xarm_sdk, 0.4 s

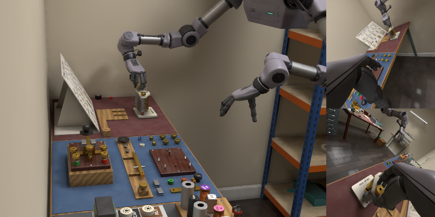R 513 -342 130, 1 4 -100, -18 98 4, 33, tips 15 23 125, 23 70 126, 5 70 125, -11 40 66, -27 37 60. L 368 288 188, 3 -4 -100, -64 77 -5, 96, tips 15 12 123, 26 -105 124, 5 -106 125, -16 -106 122, -40 -102 103. Base. Camera 1276 1428 721, -43 -84 -34, -90 44 5
right.set_servo_cartesian([512.9, -341.9, 130.2, 177.6, 0.8, -169.6])
right.set_gripper_position(289)
right.move_thumb(14.6, 22.7, 124.5)
right.move_index(22.5, 70.1, 125.6)
right.move_middle(5.0, 70.5, 125.3)
right.move_ring(-11.3, 39.8, 65.9)
right.move_little(-27.0, 37.3, 59.8)
left.set_servo_cartesian([368.4, 288.3, 188.3, -177.0, 0.0, -140.2])
left.set_gripper_position(850)
left.move_thumb(15.0, 12.0, 123.1)
left.move_index(25.9, -105.4, 124.4)
left.move_middle(5.0, -106.2, 125.3)
left.move_ring(-16.1, -106.3, 121.7)
left.move_little(-39.7, -102.0, 103.2)
base.move(0.0, 0.0, 0.0)

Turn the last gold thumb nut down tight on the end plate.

right.set_servo_cartesian([513.1, -339.5, 133.3, 177.0, -0.2, -148.3])
right.set_gripper_position(284)
right.move_thumb(14.9, 22.7, 123.7)
right.move_index(23.1, 70.1, 125.6)
right.move_middle(5.0, 70.2, 125.7)
right.move_ring(-11.4, 39.7, 65.9)
right.move_little(-27.2, 37.2, 59.8)
left.set_servo_cartesian([368.5, 288.8, 188.8, -177.0, 0.0, -140.2])
base.move(0.0, 0.2, 0.0)
